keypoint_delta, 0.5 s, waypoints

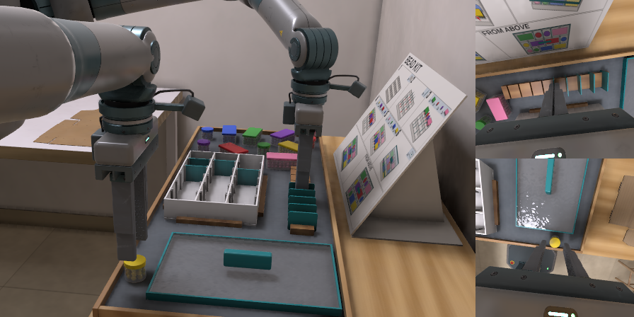R -133 371 645, 0 100 0, -10 0 -99, 45. L 138 397 927, 0 100 0, -10 0 -100, 1. Camera 1228, 1 35 94, 100 -4 0

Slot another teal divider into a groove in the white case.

R500500500 L500465501500500503500500494
